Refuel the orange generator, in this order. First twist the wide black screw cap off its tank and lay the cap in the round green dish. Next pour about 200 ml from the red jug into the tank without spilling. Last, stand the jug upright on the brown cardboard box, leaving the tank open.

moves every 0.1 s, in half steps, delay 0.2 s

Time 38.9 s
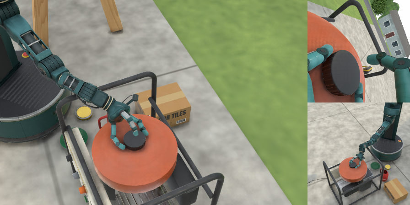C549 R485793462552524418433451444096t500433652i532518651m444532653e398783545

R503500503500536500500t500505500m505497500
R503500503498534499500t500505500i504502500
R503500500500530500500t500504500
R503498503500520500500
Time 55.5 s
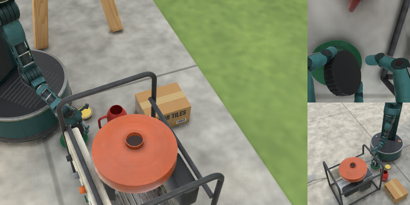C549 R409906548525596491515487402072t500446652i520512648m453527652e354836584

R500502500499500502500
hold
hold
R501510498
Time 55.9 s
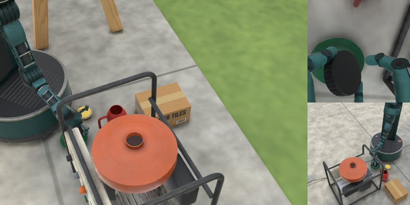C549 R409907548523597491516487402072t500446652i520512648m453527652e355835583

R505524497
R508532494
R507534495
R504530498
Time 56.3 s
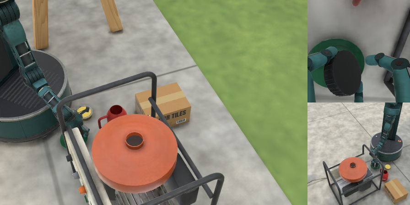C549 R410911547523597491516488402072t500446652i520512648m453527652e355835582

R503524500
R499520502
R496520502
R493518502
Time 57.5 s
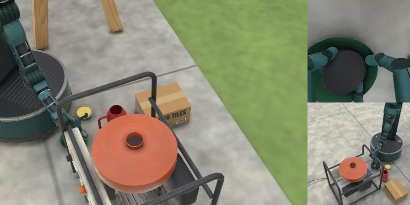C549 R405925549523597491516487402068t500448652i521512648m456526652e357834580

Rt500507500i509505503m509494500
Rt500506500m508494500
Ri506503501m509494499
Rt500509499i502501500m511493499
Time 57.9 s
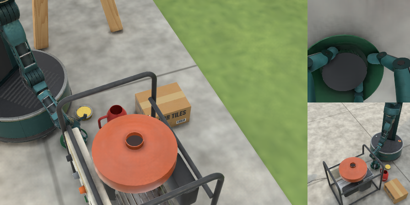C549 R404926549523597491516487402073t500447652i525514650m454526653e357834580

Rt500504500i501500500m505496500
R503500500t500501500i499500500m501500500
R502498501t500499500i501500500m501500500
R500496500t500499500i502501500m501500500
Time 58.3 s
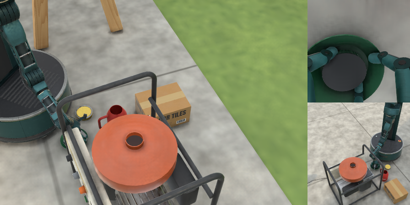C549 R404926549523597491516487402077t500446652i526515650m452528653e357834580

R500488500t500498500i503502500m501500500
R500478500t500497500i504502500m499501500
R502462501503506500500t500491500i515508502m493504500
R506446502503514500500t500484500i524514503m486508500
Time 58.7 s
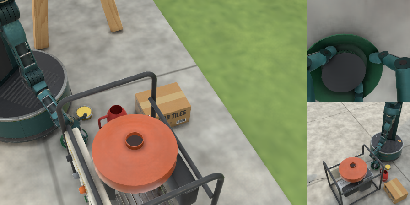C549 R404924549523597491516487402081t500443652i528516650m451528653e356835580

R520432514507524498500t500483500i530517502m485509500
R538422529511536496500t500483500i526515501m486508500
R554418542514542493500t500491500m493504500
R560416553515544489500t500498500m498501500
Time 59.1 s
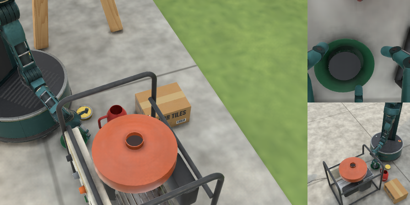C549 R409909552523597492498492400128t500424653i557533653m435538653e352837586

R564418558517544488500t500504500i503502499m502499500
R565420556519546490500t500504500
R569428549518548491500t500503500
R572434541516548493500
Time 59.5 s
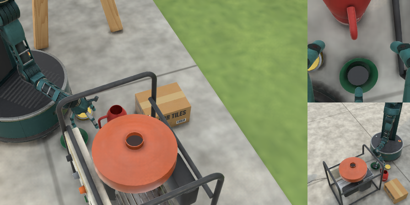C549 R422891564527596495465505406135t500423653i565537653m434538653e349838592

R578444534515548491500
R585452529515548491500
R585464526515548491500
R582478526513546490500
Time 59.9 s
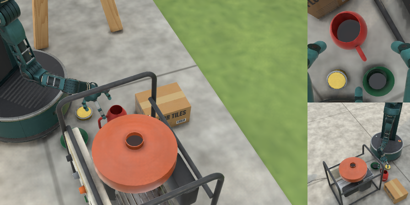C549 R439879572530595495434517427135t500424653i565538652m434538653e353837592

R563492521510540490500
R539504512508532494500
R518512507505524497500
R507512504504516498500
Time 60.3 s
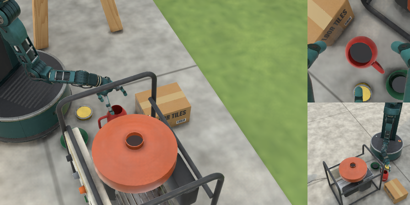C549 R453876576533594494417526451135t500425653i565538652m434538653e358836593

R502510501504508498500
R500504500501502498500
R498502499
hold
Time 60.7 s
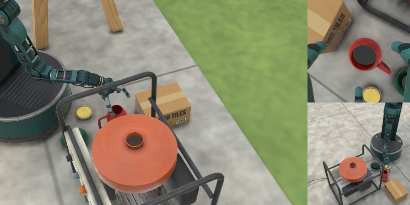C549 R454878577533594494413528459135t500425653i565538652m434538653e357836594

hold
R500510497
R499524494
R502546491
R502564488
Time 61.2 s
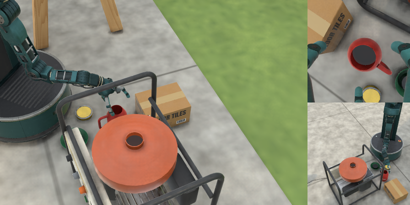C549 R454880576534594493413528458135t500425653i565538652m434538653e357836594

R499572492
R500568497
R500556500
R500538500
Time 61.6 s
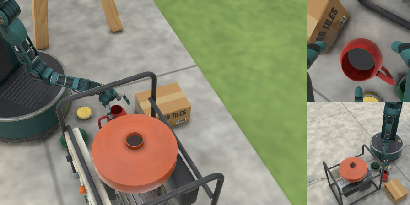C549 R454892574533594494413528458135t500425653i565538652m434538653e358836593

R500522500
hold
hold
hold
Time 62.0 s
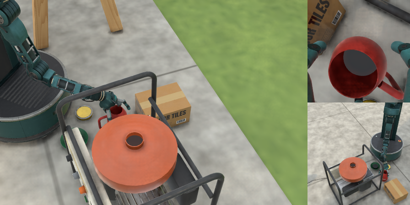C549 R454901574534594493413528458135t500425653i565538652m434538653e359836592

hold
Rt500503499i496498500m502499499
Rt500504499i495497500m503498499
Rt500504500m503498500
Rt500503500i495497500m505497500
Ri495497500m505497500
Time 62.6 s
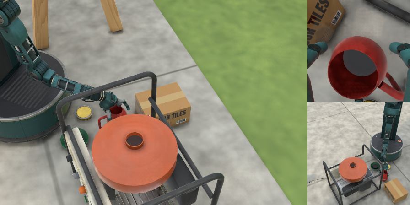C549 R454901574534594493413528458126t500429652i561535652m437536652e359836592

Rt500502500i495497500
Rt500503500i495497500m505497500
Rt500503500i495497500m505497500
Rt500504500i495497500m505497500
Rt500504500i495497500m501500500
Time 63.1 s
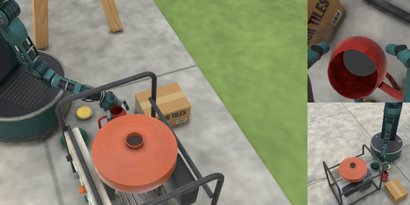C549 R454901574534594493413528458115t500432652i555532652m443533652e359836592

Rt500504500i495497500
Rt500504500i499499500
Rt500504500
Rt500504500
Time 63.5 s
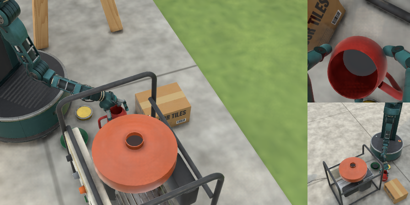C549 R454901574534594493413528458108t500436652i551529652m444533652e359836592

Rt500501500i497499500m503498500
Rt500515500i479488498m522488500
Rt500529497i462478491m539478494
Rt500538494i454473485m548472488
Ri454474484
hold
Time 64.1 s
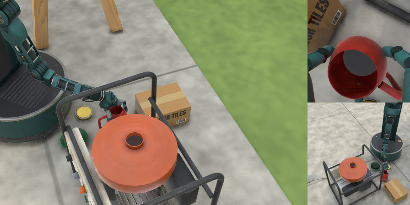C549 R454901574534594494413528458103t500441652i549528652m446531652e359836592

hold
R500492500
R500482500
R501466498
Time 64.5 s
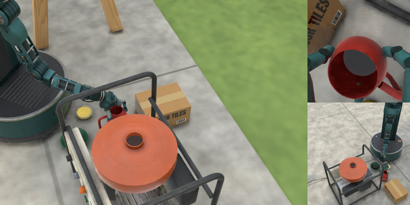C549 R454901575534594494414528459102t500441653i549528652m446531652e359836592

R504454498
R501452498
R500450500
R499458502
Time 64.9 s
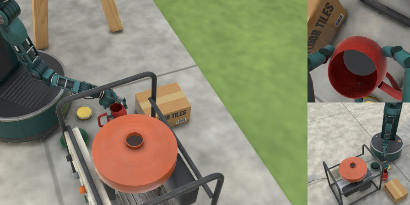C549 R454893574534594493413528458102t500441653i549528652m446531652e358836593

R500472500
R500486500
hold
hold
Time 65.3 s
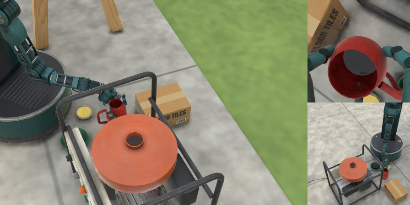C549 R454887574533594493413528458102t500441653i549528652m446531652e357836593

hold
hold
hold
R502494501
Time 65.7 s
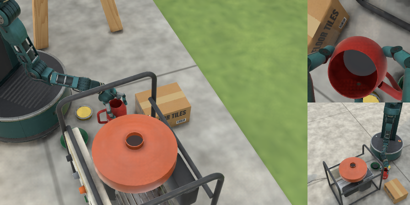C549 R454887574534594493413528458102t500441653i549528652m446531652e357836593

Rm547474487
Rm547474487
Ri454474484m547474487
Ri454474484m547474487
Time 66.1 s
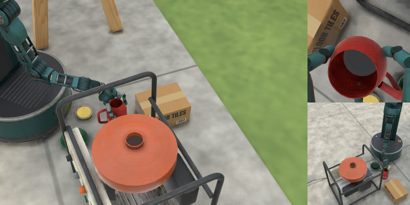C549 R455887575534594493413528458102t500441653i549528652m446531652e358836593

R500494500i454474484m547474487
R507488501i454474484m548474487
R516476500500496500500i454474484m548475487
R524456499500494500500i454474484m548475487
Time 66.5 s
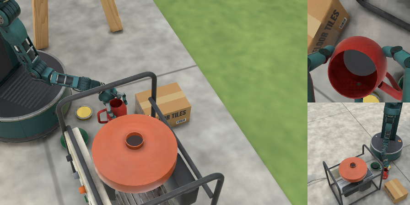C549 R455887575534594493413528458102t500441653i549528652m446531652e358836593

R531436500498494499500i454474484m548475487
R540418502498492499500i454474484m548475487
R547406503500492500500i454474484m548475487
R553400502500494500500i454474484m548475487
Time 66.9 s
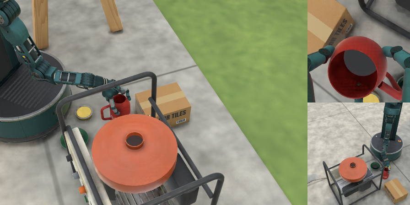C549 R462875575534594495416528454102t500441653i549528652m446531652e365834591

R556402502498496499500i454474484m548475487
R559404504500496497500i454474484m548475487
R560404508500496497500i454474484m548475487
R559404510498496496500i454474484m548475487
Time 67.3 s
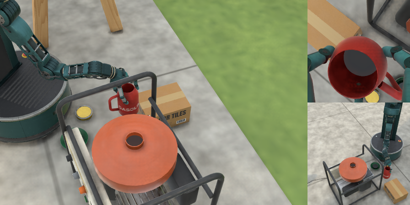C549 R472857575535594495418528451102t500441653i549528652m446531652e376829588

R559404510499498494500i454474484m548475487
R558404512499498494500i454474484m548475487
R557404513499498494500i454474484m548475487
R555402515499498492500i454474484m548475487
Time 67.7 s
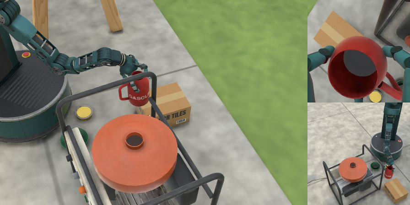C549 R487834578537593496420530449102t500441653i549528652m446531652e395816585

R554402513499498492500i454474484m548475487
R553400515498498493500i454474484m548475487
R550400515498498493500i454475484m548475487
R548398514498498490500i454475484m548476487
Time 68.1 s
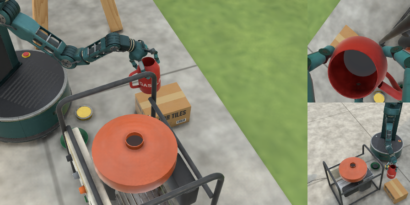C549 R500814581542591496422533447102t500441653i549528652m446531652e407803585

R546396510495498491500i454475484m548476487
R542396506495498491500t500535493i454475484m548476487
R540394499493498489500i454475484m548476487
R536394491490498490500i454475484m548476487
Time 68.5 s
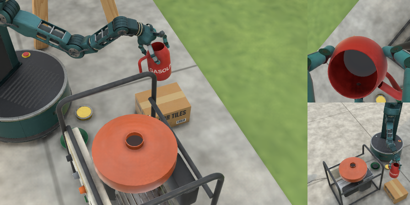C549 R510792583547588494425536445102t500441653i549528652m446531652e417786586

R534394481488500490500i454475484m548476487
R529398465483502489500i454475484m548476487
R523406447480502489500i454475484m548476487
R516418427478504489500i454475484m549476487
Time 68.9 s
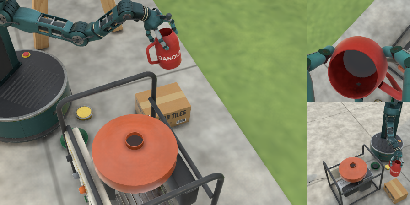C549 R518771579552584486427536441102t500441652i549528652m446531652e423767585

R510430415476506491500i454475484m549476487
R501448408474506494500i454475484m549476487
R495460400473506496500i454475484m549476487
R489472397474506500500i453475484m549476487
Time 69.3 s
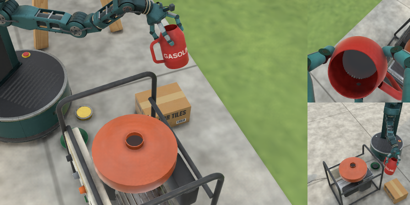C549 R521756560556577470427529438102t500441652i549528652m446531652e423754580

R484476396474506500500i454475484m549476487
R480484395474508500500i454475484m549476487
R477490396475508502500i454475484m549476487
R473494397476506504500i454475484m549476487
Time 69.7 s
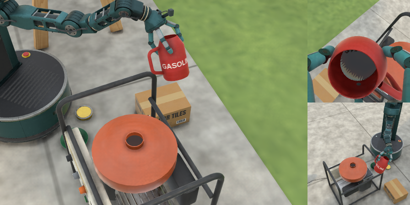C549 R519752540554571456424519437102t500441652i549528652m446531652e421749573

R469496399476506504500i454475484m549477487
R466504399478508505500i454475484m549477487
R464506403479508506500i454475484m549477487
R459508402479506506500i454475484m549477487
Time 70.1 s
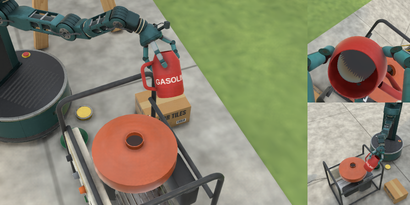C549 R513752517549564441421505439102t500441652i549528652m446531652e417747565

R457510402479506506500i453475484m549477487
R454516405480506509500i453475484m549477487
R454520408480506509500i453475484m549477487
R453524409481506508500i454475484m549477487
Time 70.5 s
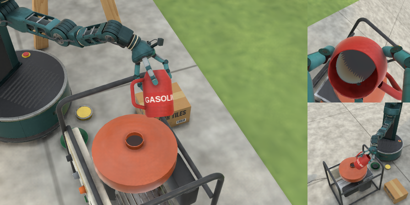C549 R504756494542558431418493444102t500441652i549528652m446531652e413747557

R449528411484506507500i454475484m549477487
R446530414484504507500i454475484m549477487
R447536417485504509500i454476484m549477487
R447544420486506507500i454476484m549477487
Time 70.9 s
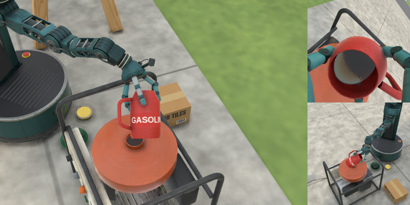C549 R491763472535551422417479449102t500441652i549528652m446531652e407750547

R449546427488506505500i454476484m549477487
R456550440489504504500i453476484m549477487
R469548453487502503500i453476484m549477487
R487536471486502501500i453476484m549477487
